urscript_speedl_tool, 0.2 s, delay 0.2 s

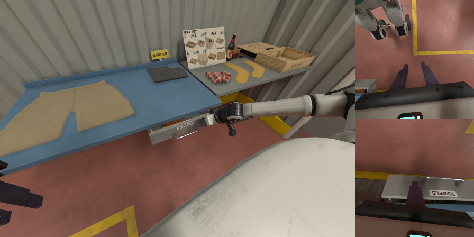R 145 527 471, -30 82 49, -91 -9 -41, 0. L -355 334 41, 0 100 0, -86 0 -52, 45. Base. Head -32 46. Camera 1282, 0 72 70, 100 0 0

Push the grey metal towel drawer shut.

speedl(in_tool([-0.052, 0.001, 0.039, 0.00, 0.00, 0.00]), a=5) # right
rq_move(255) # right
speedl(in_tool([0.000, 0.000, 0.000, 0.00, 0.00, 0.00]), a=5) # left
rq_move(164) # left
set_base([0.000, 0.000, 0.00])
set_head([0.00, 0.00])
